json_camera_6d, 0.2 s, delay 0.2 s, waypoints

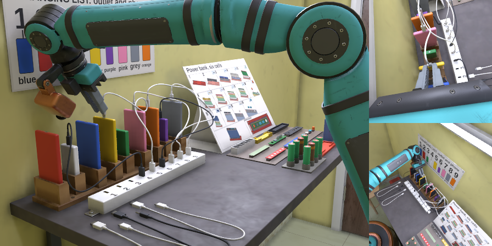R -210 -40 972, 33 71 63, 81 13 -57, 11. Base. Camera 384, -1 -97 -23
{"arm": {"position": [-0.210, -0.040, 0.972], "rotation": [0.480, -0.697, 0.533, 0.814, 0.126, -0.567], "gripper": 0.011}, "base": [0.000, 0.000, 0.000]}

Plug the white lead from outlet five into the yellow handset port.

{"arm": {"position": [-0.210, -0.032, 0.974], "rotation": [0.487, -0.692, 0.533, 0.809, 0.129, -0.573], "gripper": 0.000}, "base": [0.000, 0.000, 0.000]}
